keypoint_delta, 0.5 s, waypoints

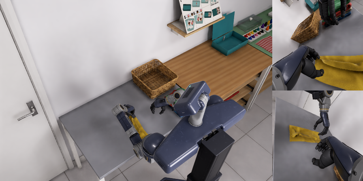R 150 1469 1165, -12 99 1, -99 -12 10, 34, tips 15 22 124, 21 71 125, 4 71 125, -12 72 122, -28 74 109. L -47 1511 1164, 4 100 6, -49 7 -87, 43, tips 15 -16 125, 21 -72 125, 4 -77 125, -12 -75 121, -28 -79 109. Base. Camera 2389, 0 73 69, 100 0 0

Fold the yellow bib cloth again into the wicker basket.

R508494515492500498502500505t500501500i500500500m500499500r500499500l500500500 L507492451514498530500499477t500487500i500510500m500514500r500512500l500514500 B500500500
